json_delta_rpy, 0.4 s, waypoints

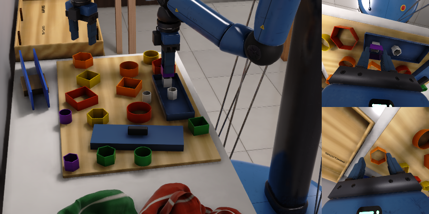R 548 -286 823, 0 0 -100, -74 67 0, 61. L 309 -77 808, 0 0 -100, 0 100 0, 34. Base. Camera 611 1307 1550, -17 -83 -53, -98 19 2

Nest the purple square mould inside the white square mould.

{"right": {"position": {"x": -0.5, "y": 0.1, "z": -0.2}, "rotation": {"roll": 0.0, "pitch": 0.0, "yaw": -0.1}}, "left": {"position": {"x": 0.3, "y": -0.4, "z": -5.2}, "rotation": {"roll": -0.1, "pitch": 0.0, "yaw": -0.1}, "grip": 0.33}}
